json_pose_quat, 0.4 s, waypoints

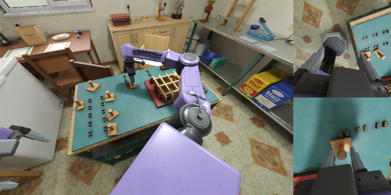R 522 -435 73, 0 0 -100, 82 -57 0, 42. L 370 110 251, 0 0 -100, 48 -88 0, 94. Base. Head -52 52. Camera 96 -60 560, 38 -49 -78, -79 -61 0
{"right": {"position": [0.522, -0.435, 0.073], "rotation": [0.001, -0.885, -0.466, 0.002], "gripper": 0.042}, "left": {"position": [0.370, 0.110, 0.251], "rotation": [0.000, -0.969, -0.248, 0.000], "gripper": 0.094}, "base": [0.000, 0.000, 0.000], "head": [-0.914, 0.901]}

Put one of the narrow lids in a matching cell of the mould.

{"right": {"position": [0.522, -0.434, 0.072], "rotation": [0.000, -0.885, -0.466, 0.002], "gripper": 0.000}, "left": {"position": [0.370, 0.110, 0.250]}}
